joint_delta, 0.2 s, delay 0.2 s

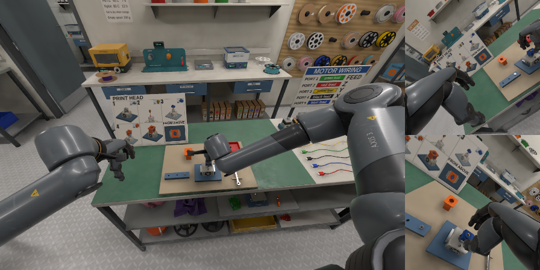R joints 88 62 -115 118 34 -57 115, 572 -145 121, 1 2 -100, 98 -22 1, 34, tips 17 22 123, 26 72 125, 6 73 124, -13 42 60. L joints 28 64 -31 141 43 -85 58, 491 159 264, 0 0 -100, -99 15 0, 69, tips 17 -4 123, 27 -89 125, 6 -89 125, -13 -40 67. Torso joints 757. Camera 133 -19 668, 73 -17 -66, -22 -98 0

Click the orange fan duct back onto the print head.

R509401539358591538415531t500484500i501516500m500517500r500498506 L498500498500497501500501t500500500i500500500m500500500r500500500 T501
